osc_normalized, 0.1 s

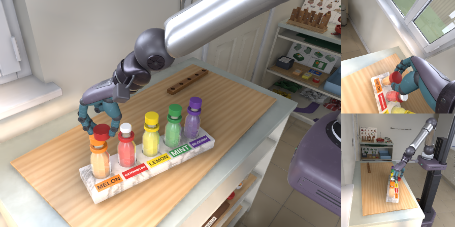R 500 389 1079, 1 1 -100, 87 49 1, 31, tips 15 23 124, 24 69 125, 6 68 125, -10 42 56, -22 42 51. Base. Camera 86 649 1491, 51 -62 -60, -73 -68 7

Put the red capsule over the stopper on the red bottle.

[0.040, -0.123, -0.010, 0.013, 0.002, 0.018, 0.66, 0.000, 0.000, 0.000, 0.000, 0.000, 0.000, 0.000, 0.000, 0.000, 0.000, 0.000, 0.000, 0.000, 0.000, 0.000, 0.000, 0.000, 0.000]
